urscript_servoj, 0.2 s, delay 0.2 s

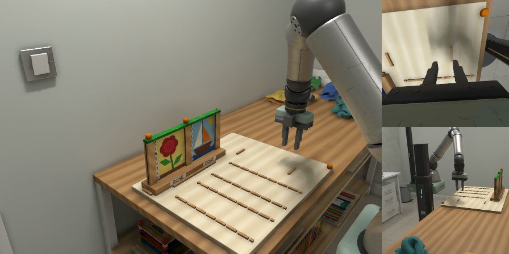R joints 85 37 -51 112 38 50 -157, -226 -388 116, 0 0 -100, -2 100 0, 32. Torso joints 486. Base. Camera 667 26 593, -65 -64 -40, -70 72 -2
servoj([1.4765, 0.6389, -0.8969, 1.9510, 0.6559, 0.8751, -2.7395])
rq_move(181)
set_torso([0.486])
set_base([0.000, 0.000, 0.0000])

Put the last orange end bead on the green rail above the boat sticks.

servoj([1.8612, 0.5869, -0.6284, 2.0039, 0.5199, 0.7156, -2.8291])
